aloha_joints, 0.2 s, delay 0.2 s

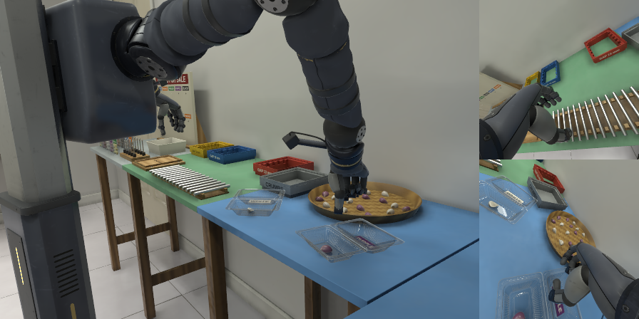R joints 50 108 -95 118 102 -12 -29, 320 -460 58, -1 -1 -100, 93 37 -1, 19, tips 17 23 106, 17 71 108, 6 44 74, -10 41 63, -21 39 59. L joints 80 69 -88 142 45 -78 78, 420 220 185, 0 0 -100, -100 0 0, 60, tips 15 -10 124, 21 -84 125, 4 -84 125, -12 -85 122, -27 -87 109. Torso joints 697. Camera -387 -807 352, 73 65 -22, 66 -75 -5
[1.391, 1.200, -1.542, 2.473, 0.794, -1.367, 1.355, 0.62, 0.015, -0.010, 0.124, 0.021, -0.084, 0.125, 0.004, -0.084, 0.125, -0.012, -0.085, 0.122, -0.027, -0.087, 0.109, 0.879, 1.880, -1.651, 2.055, 1.774, -0.201, -0.498, 0.20, 0.017, 0.023, 0.106, 0.017, 0.071, 0.108, 0.006, 0.044, 0.074, -0.010, 0.041, 0.063, -0.021, 0.039, 0.059, 0.697]

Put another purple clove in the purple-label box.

[1.391, 1.198, -1.542, 2.472, 0.795, -1.367, 1.355, 0.62, 0.015, -0.009, 0.124, 0.021, -0.085, 0.125, 0.004, -0.084, 0.125, -0.012, -0.085, 0.122, -0.027, -0.087, 0.109, 0.861, 1.779, -1.560, 2.052, 1.032, -0.276, 0.418, 0.20, 0.017, 0.023, 0.106, 0.016, 0.070, 0.108, 0.007, 0.043, 0.073, -0.010, 0.041, 0.065, -0.021, 0.039, 0.060, 0.698]
